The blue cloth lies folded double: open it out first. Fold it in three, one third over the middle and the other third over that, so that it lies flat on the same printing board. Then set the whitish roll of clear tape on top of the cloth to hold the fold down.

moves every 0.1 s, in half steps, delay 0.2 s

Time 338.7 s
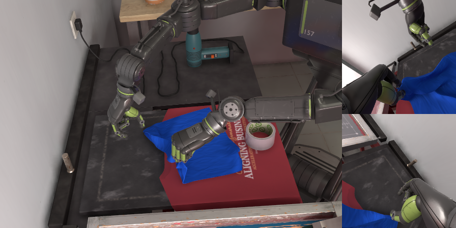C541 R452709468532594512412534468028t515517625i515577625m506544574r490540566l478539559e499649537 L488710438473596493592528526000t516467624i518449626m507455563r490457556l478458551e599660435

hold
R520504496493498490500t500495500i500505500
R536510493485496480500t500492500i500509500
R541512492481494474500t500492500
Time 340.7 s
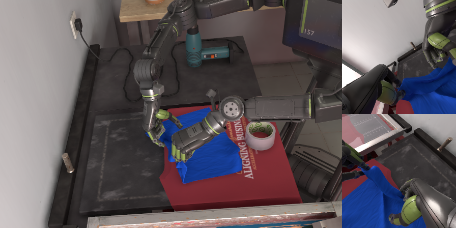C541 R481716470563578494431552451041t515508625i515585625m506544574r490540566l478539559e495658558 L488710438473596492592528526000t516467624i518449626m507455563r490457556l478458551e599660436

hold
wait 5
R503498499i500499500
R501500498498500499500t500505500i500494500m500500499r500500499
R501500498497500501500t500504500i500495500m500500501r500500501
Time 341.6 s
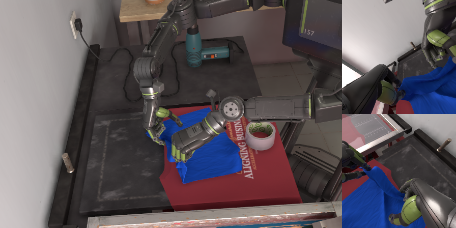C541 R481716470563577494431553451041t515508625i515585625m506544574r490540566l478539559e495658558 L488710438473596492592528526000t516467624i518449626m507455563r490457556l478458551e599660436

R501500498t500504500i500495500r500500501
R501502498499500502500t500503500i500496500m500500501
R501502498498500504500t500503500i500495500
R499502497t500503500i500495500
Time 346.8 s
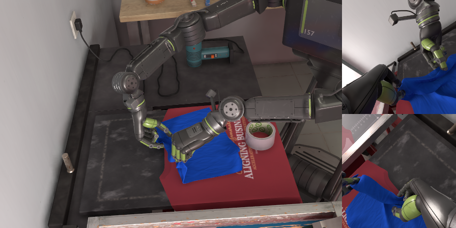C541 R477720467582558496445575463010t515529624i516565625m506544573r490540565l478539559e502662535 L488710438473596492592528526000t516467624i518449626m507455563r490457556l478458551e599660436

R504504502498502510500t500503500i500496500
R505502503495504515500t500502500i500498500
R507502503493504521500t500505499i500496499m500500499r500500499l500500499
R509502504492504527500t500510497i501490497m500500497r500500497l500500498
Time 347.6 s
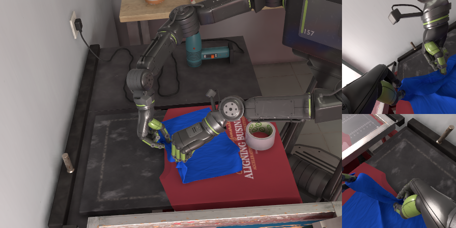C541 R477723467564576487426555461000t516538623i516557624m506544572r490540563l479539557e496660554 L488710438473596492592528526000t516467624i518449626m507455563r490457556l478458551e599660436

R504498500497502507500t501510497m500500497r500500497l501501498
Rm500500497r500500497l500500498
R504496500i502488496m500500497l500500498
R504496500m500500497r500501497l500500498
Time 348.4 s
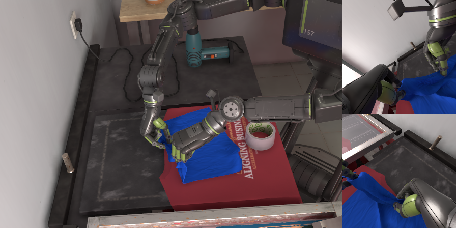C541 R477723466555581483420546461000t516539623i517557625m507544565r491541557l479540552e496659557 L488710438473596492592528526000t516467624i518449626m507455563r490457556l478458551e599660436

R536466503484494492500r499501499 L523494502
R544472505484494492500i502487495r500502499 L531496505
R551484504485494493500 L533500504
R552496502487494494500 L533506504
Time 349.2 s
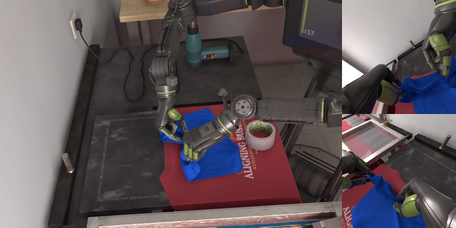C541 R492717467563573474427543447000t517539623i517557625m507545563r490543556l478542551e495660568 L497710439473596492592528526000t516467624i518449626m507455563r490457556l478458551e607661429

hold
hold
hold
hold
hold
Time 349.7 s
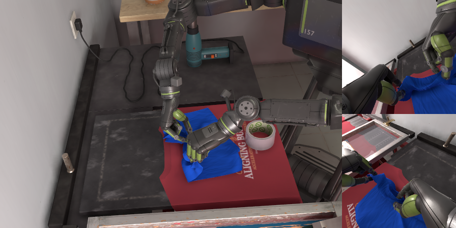C541 R495718467564572473428543445000t517538623i517557625m507545563r490543556l478542551e496661569 L499711439473596492592528526000t516467624i518449626m507455563r490457556l478458551e608661428

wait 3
Rt500510497i502488496
Rt499502499i500496498m500500502r500499502l500499501
Rt498490501i499509500m500499504r500498506l501498505
Rt498482501i498517500m500499509r500496507l501497506
Rt499481501i499518501m500499505r500498507l500499507
Rt500488500i499511500l500500504
Rt500496500i500503500m499500504r500501503l500500503
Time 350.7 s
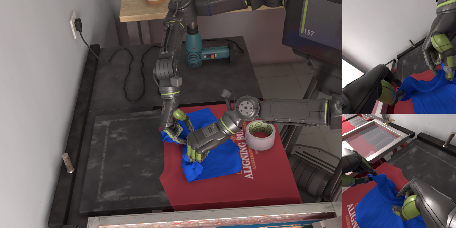C541 R495718467564572473428543445014t515527624i515568625m507544569r490540562l479539556e496661569 L499711439473596492592528526000t516467624i518449626m507455563r490457556l478458551e608661428

Rr500500502
hold
R502494501m500500501
R502488501
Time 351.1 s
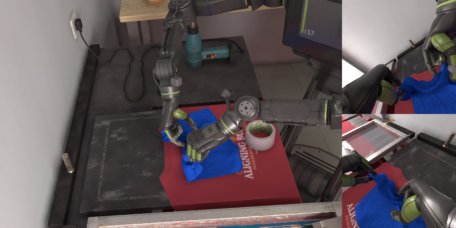C541 R495718467564572473428543445025t515519624i515575625m506543574r490540566l479539560e496661569 L499711439473596492592528526000t516467624i518449626m507455563r490457556l478458551e608661428

R499476502
R492468507501500503500
R483460518506502511500
R475458530512504521500
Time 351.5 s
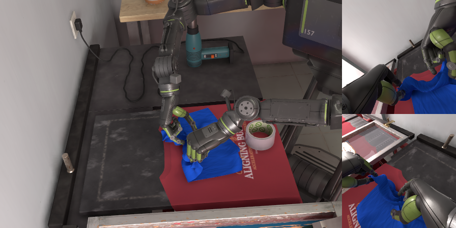C541 R494715467563573473428543446025t515519624i515575625m506543574r490540566l479539560e495660570 L499711439473596492592528526000t516467624i518449626m507455563r490457556l478458551e608661428

R468464540517506525500
R465474548516506527500e499470522
R463486551516504527500e501474527
R462496555518504528500
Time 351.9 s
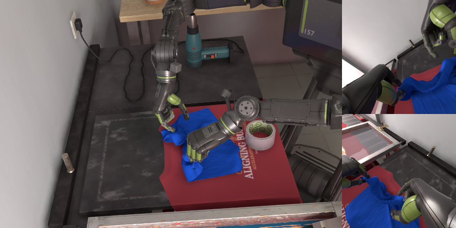C541 R486707476548586480419534453025t515519624i515575625m506543574r490540566l479539560e495653575 L499711439473596492592528526000t516467624i518449626m507455563r490457556l478458551e608661428

R463502556518506528500
R466502550515506525500
R472502542512504521500
R479500532510502516500
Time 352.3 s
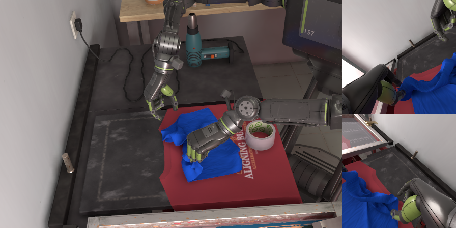C541 R477707487530595488412523460025t515519624i515575625m506543574r490540566l479539560e495650579 L499711439473596492592528526000t516467624i518449626m507455563r490457556l478458551e608661428

R492500518507502510500
hold
hold
R503498499501496498500t500501500
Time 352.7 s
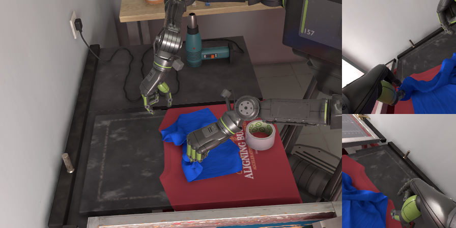C541 R472708493521598493409517463025t515519624i515575625m506543574r490540566l479539560e496650583 L499711439473596492592528526000t516467624i518449626m507455563r490457556l478458551e608661428

R503498488500486496500t500505500i500496500
R504500478501474494500
R504502471502468492500i500496500
R504502471502468492500t500502500
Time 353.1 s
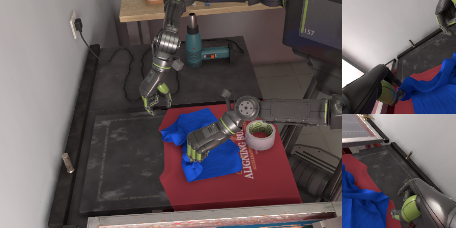C541 R473708492523597495412519456021t515522624i515573625m506543574r490540566l479539560e496650582 L499711439473596492592528526000t516467624i518449626m507455563r490457556l478458551e608661428

R505502474501468494500t500507499i500493499m500500498r500501498l500501498
R505504474501468494500t500502500i500498500m500501500r500501500l500501500e496500470
R505506476500468491500t500507499i500493499m500500499r500500499l500500499
R504506478502468492500t500497500i500502500m500500502r500500501l501500501
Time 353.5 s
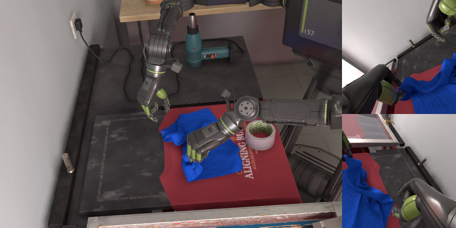C541 R474710486529596504427525436013t515527624i516568625m506543573r490540565l478539559e495651576 L499711439473596492592528526000t516467624i518449626m507455563r490457556l478458551e608661428

R506508478502468492500m500500501
R507508479502468492500
R506510483501468494500
R506510483501468494500
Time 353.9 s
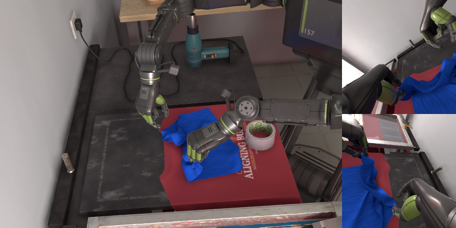C541 R474712480534593514450531419016t515525624i516569625m506544574r490541566l479539559e494653566 L499711439473596492592528526000t516467624i518449626m507455563r490457556l478458551e608661428

R505512485502468492500
R505512485501470494500
R504506491500480496500
hold
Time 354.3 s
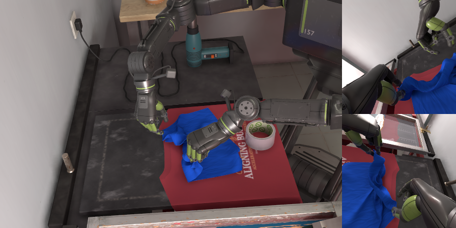C541 R475715477536591522470533411016t515525624i516569625m506544574r490541566l479539560e495655560 L499711439473596492592528526000t516467624i518449626m507455563r490457556l478458551e608661428

hold
hold
hold
R503500499i500501500
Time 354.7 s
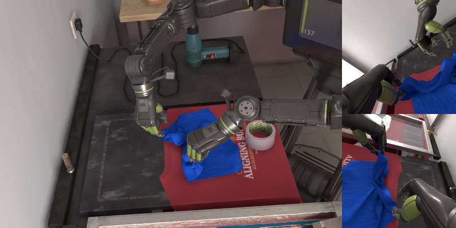C541 R475716477536590524476534409016t515525624i516569625m506544574r490541566l479539560e495657556 L499711439473596492592528526000t516467624i518449626m507455563r490457556l478458551e608661428

R505508498498494504500t500504500i500497500
R507518499497488505500
R507524499i499497500
R506526501i499497500
R507524503i500499500
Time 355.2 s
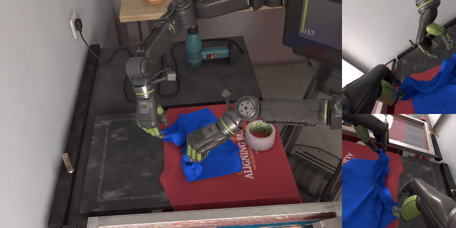C541 R476719477532591525480532407012t515528624i516567625m506544574r490541566l479539560e496658556 L499711439473596492592528526000t516467624i518449626m507455563r490457556l478458551e608661428

R511520505t500505499i501495499m500500498r500500498l500500499e499504497
R515514507t500499500i500500501m500500501r500499500l500499500
R515506505t500504499i500496499m500500499r500500499l500500499
R511502505t500500501i500498501m500500501r500500501l500500501
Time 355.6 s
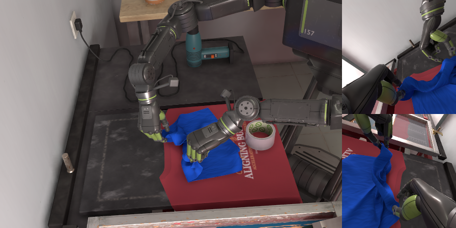C541 R477724477532591525480532408010t515529624i516565625m506544574r490541566l479539559e496660556 L499711439473596492592528526000t516467624i518449626m507455563r490457556l478458551e608661428

Rt500503500i500497499l500501500
Rt500500501i500500501l500500501
Rt500504499i500496499l500500499
R504496500t500503500i500497500l500499500
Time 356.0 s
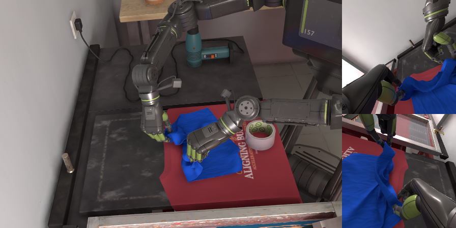C541 R478725478532591525480532407005t515532624i516562625m506543574r490540566l479539559e496660558 L499711439473596492592528526000t516467624i518449626m507455563r490457556l478458551e608661428

Rt500503499i500497499
Rt500507498i501493498m500500498r500500498l500500498
Rt501512496i502488496m500500497r500500497l501500497
Rm500500497
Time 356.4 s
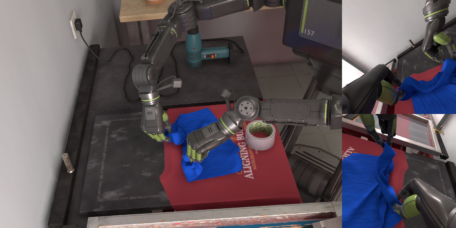C541 R479725478532591525480532407000t516536623i516558624m506543574r490540566l479539559e496660558 L499711439473596492592528526000t516467624i518449626m507455563r490457556l478458551e608661428

Rm500500497r500500497l501501497
Rm500500497r500500497
Rt500510497m500500497l500500498
Rm500500497r500500497l500500498
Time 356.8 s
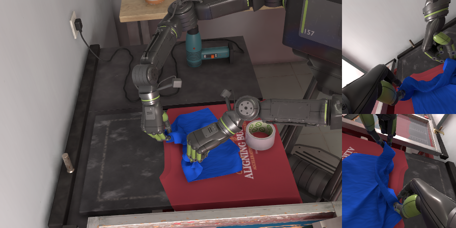C541 R479725478532591525480532407000t516538623i516556624m506544570r491540562l479539556e496660558 L499711439473596492592528526000t516467624i518449626m507455563r490457556l478458551e608661428

Rt501510497m500500497l500500498
Ri502490497m500500497r499500497l500501498
Rt501510497m500500497r499501498l500501498
Rm500500497
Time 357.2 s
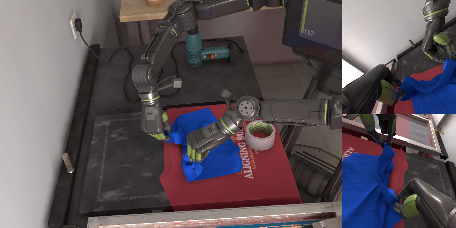C541 R479725478532591525480532407000t516538623i517556624m506544566r490540559l479540553e496660558 L499711439473596492592528526000t516467624i518449626m507455563r490457556l478458551e608661428

Rt500511496i501489496m500501498r500501499l500501499
R502494501t500512496r500501499 L502496501
R502482505501510503500m500501499 L497496501
R500468509501522507500r500501499 L492494498
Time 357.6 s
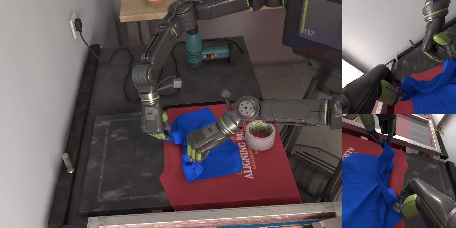C541 R479725478532591525480532407000t516538623i517556625m506544563r490541557l478541551e496660558 L499711439473596492592528526000t516467624i518449626m507455563r490457556l478458551e608661428

R498460514500528509500r500501499 L490492498
R495458515501528507500 L489492499
R496464514501528507500r500501499 L489494499
R497474512501530507500 L488494497
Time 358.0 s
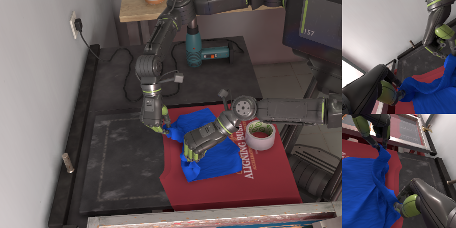C541 R477718480531593519461531413000t515538623i516556625m507545563r490542556l478541551e495655565 L496710439473596492593528526000t516467624i518449626m507455563r490457556l478458551e606661430

R495480511501530507500 L489494495
R492482512503530508500 L490496498
R491484514503530508500 L490496498
R490486513501528507500 L491496500
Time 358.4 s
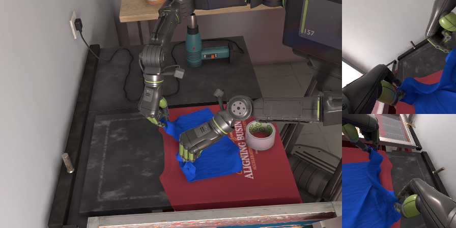C541 R476714482530594514443529423000t514538623i516556625m507545563r490543556l478541551e494653568 L493710438473596492592528526000t516467624i518449626m507455563r490457556l478458551e604660431

R490490513504528506500e499488502 L492496498
R489492510504530506500e499488497 L490498498
R488492508504530506500 L490498498
R490496508505528504500 L492498498
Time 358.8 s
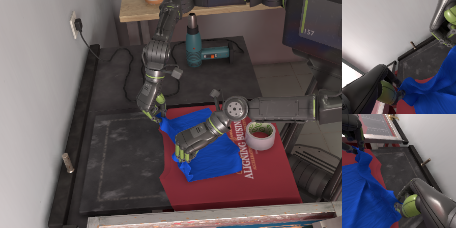C541 R472711485527596509424527441000t514538623i516556625m507545563r490543556l478541551e494650571 L490710438473596492593528526000t516467624i518449626m507455563r490457556l478458551e601660434

R496496505503516503500
hold
hold
hold
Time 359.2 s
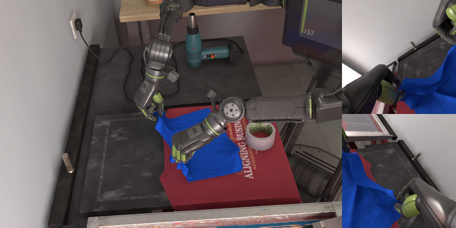C541 R470711486526596507416526452000t513539623i516556625m507545563r490543556l478541551e494649571 L488710438473596493593528526000t516467624i518449626m507455563r490457556l478458551e600659435

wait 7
R502498501500502500500
R501496503 L503498499
R497494505 L499494497
R491490509 L494490493
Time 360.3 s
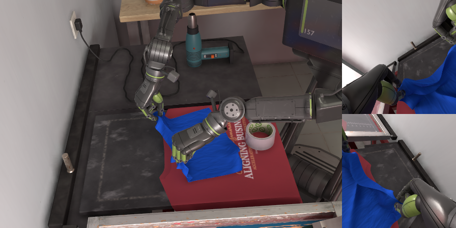C541 R470711486526596507416526453000t513539623i516556625m507545563r490543556l478541551e494649571 L488710438473596492592528526000t516467624i518449626m507455563r490457556l478458551e600659435

R487492509500506500500 L491490491502500496500
R485496509500512500500 L489492491503500495500
R484500506499516502500 L487494490502500492500
R486500507499516502500 L487496490502500490500
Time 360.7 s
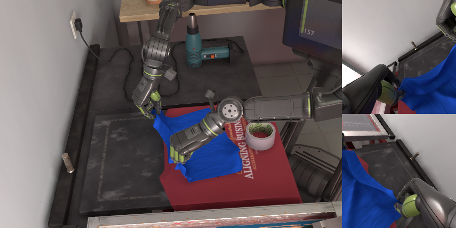C541 R468710488526596506415526454000t513539623i516556625m507545563r490543556l478541551e494649572 L487709436475596493593526526000t516467624i518449626m507455563r490457556l478458551e598658437

R494500504500510500500
R499498502
hold
L504498500
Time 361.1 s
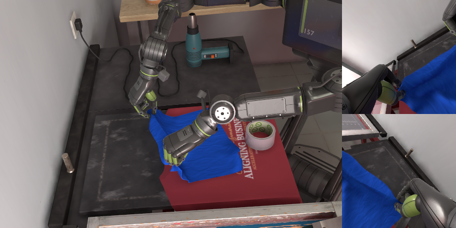C541 R464711489527596503411526463000t513539623i516556625m507545563r490543556l478541551e494649571 L484708435480598495594520526000t516467624i518449626m507455563r490457556l478458551e593657442

hold
hold
hold
hold
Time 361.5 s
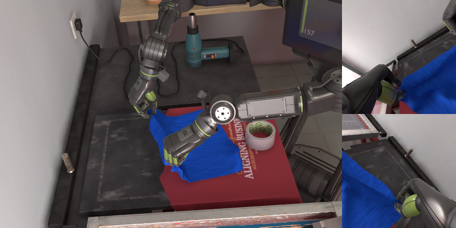C541 R465711489527596503411526463000t513539623i516556625m507545563r490543556l478541551e494649571 L484708434480598495594521526000t516467624i518449626m507455563r490457556l478458551e593657442

hold
hold
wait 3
R509496504493504510500 L506496501501500503500
R515494507486506520500 L511496501502500505500
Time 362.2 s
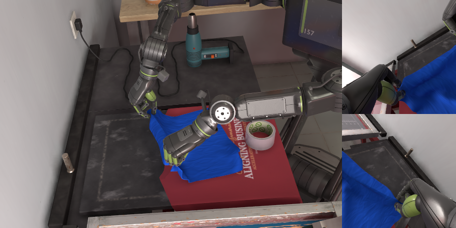C541 R465711489527596503411526463000t513539623i516556625m507545563r490543556l478541551e494649571 L484709435480598495594521526000t516467624i518449626m507455563r490457556l478458551e593657442

R518492508483506523500 L514496502503502508500
R518494508481508522500 L513496501503502508500
R516496508481508522500 L511498501503500508500
R517496506483506523500 L513498501503500508500
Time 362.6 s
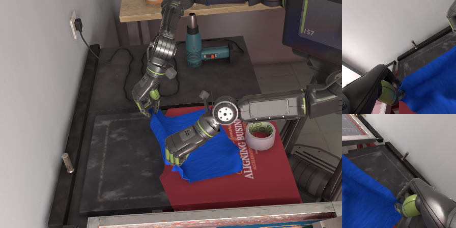C541 R466710490513599492407509466000t513539623i516556625m507545563r490543556l478541551e495650580 L485708435476597496593524526000t516467624i518449626m507455563r490457556l478458551e597658438

R521496507483506523500 L514500502503500508500
R524496509485506524500 L514498502503500508500
R526498510484506526500e505508513 L517500501502500505500
R524500509484506526500 L519500502502502505500
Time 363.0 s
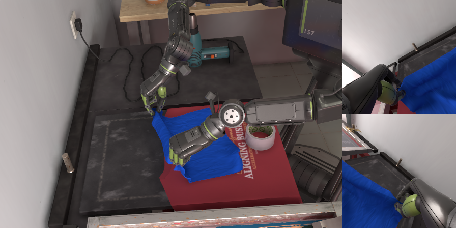C541 R469709491494598478405488471000t513539623i516557625m507545563r490543556l478541551e497653586 L487708435470595498592529527000t516467624i518449626m507455563r490457556l478458551e601660434

R524500509485506524500 L519502502503502508500
R523500506487506523500 L516500503503500508500
R514498502491504516500 L512500503
R506498501
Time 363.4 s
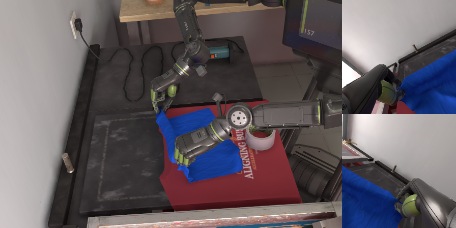C541 R474709492475591468408467478000t513540623i516557625m507545563r490543556l478541551e498656588 L490709435466594500590533527000t516467624i518449626m507455563r490457556l478458551e605662431

hold
hold
hold
R522504506500500504500 L522504504499500502500
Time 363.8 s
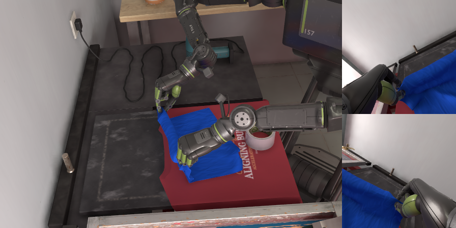C541 R474709492471589466409463480000t513540623i516557625m507545563r490543556l478541551e498656588 L491709436465594501590534527000t516467624i518449626m507455563r490457556l478458551e606663431

R543514511499500506500 L541514508498500504500
R551522513498500508500 L549522509500500504500
R550526512498500508500 L548526511500500504500
R542528510497502505500 L542528510
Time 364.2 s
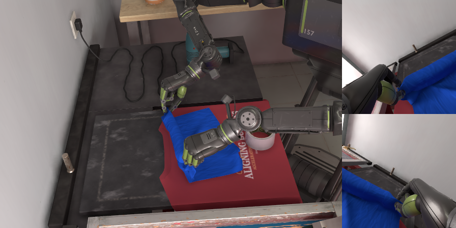C541 R481713494467588465411459480000t513540623i516557625m507545563r490543556l478541551e498659587 L497712437463593500589536527000t516467624i518448626m507455563r490457556l478458551e612667427

R533526509498502504500 L531526510499500502500
R520514505 L519514507
hold
hold
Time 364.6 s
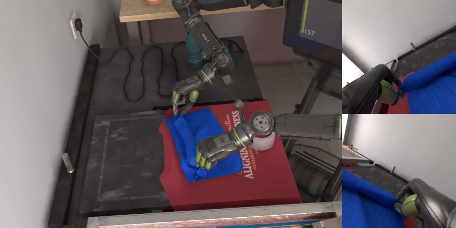C541 R488718496464586464412456482000t513540623i516557625m507545563r490543556l478541551e499664585 L504718439461592499589537527000t516467624i518448626m507455563r490457556l478458551e618672426

hold
R489480495501498498500 L488482497
R474464490503498493500e496470509 L477464494
R461456489503498488500e497462512 L466454493497502501500
R455456488504498486500e499466513 L458456490496500500500
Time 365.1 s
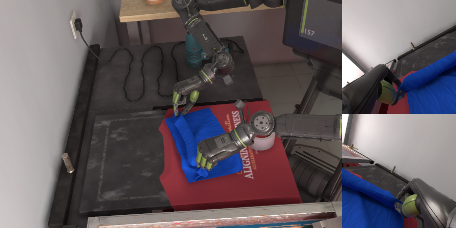C541 R487717495465587464412457481000t513540623i516557625m507545563r490543556l478541551e499663586 L503716438462592499589537527000t516467624i518448626m507455563r490457556l478458551e617671426

R449464487507498485500e498472508 L452462489495498502500
R443472485508498484500e497478501 L450472490494496504500
R439484483507498481500e496482489 L448486489493496506500
R439496483508498484500 L447498487490496507500
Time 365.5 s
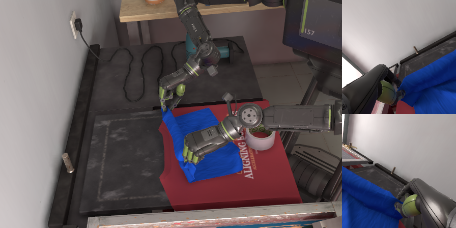C541 R477709493474591468408467478000t513540623i516556625m507545563r490543556l478541551e498655588 L493708436461592497589538526000t516467624i518448626m507455563r490457556l478458551e609664429

R443508485509500486500 L449510487490496507500
R449516486507500490500 L454518490492496507500
R460516491506500492500 L464516492492496507500
R472512494504500495500 L476512495493498506500
